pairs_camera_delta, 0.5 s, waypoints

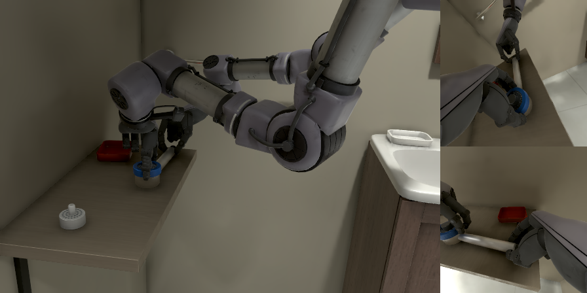R -124 5 1092, -17 94 -29, -97 -12 19, 15, tips 15 32 123, 22 61 124, 5 62 125, -12 43 55, -28 40 51. L -156 43 926, -5 93 35, 8 35 -93, 59, tips 15 -10 124, 24 -84 126, 5 -84 126, -11 -40 59, -27 -38 54. Base. Camera 415, 4 -93 -35

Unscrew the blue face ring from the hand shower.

R: position x=+2 y=+4 z=-1 rotation rx=+0.3 ry=+0.1 rz=-0.7 grip=-15 thumb thumb_x=+4 thumb_y=+30 thumb_z=-14 index index_x=-1 index_y=-16 index_z=-6 middle middle_x=+0 middle_y=-14 middle_z=-6 ring ring_x=+0 ring_y=+0 ring_z=+0 little little_x=+0 little_y=-1 little_z=+1 | L: position x=+0 y=+0 z=-1 rotation rx=-2.6 ry=+56.2 rz=+21.3 grip=+10 thumb thumb_x=+0 thumb_y=+5 thumb_z=+0 index index_x=+0 index_y=-4 index_z=+0 middle middle_x=+0 middle_y=-5 middle_z=+0 ring ring_x=+0 ring_y=+0 ring_z=+7 little little_x=+0 little_y=+0 little_z=+5 | base forward=+0 left=+0 turn_left=+0.0
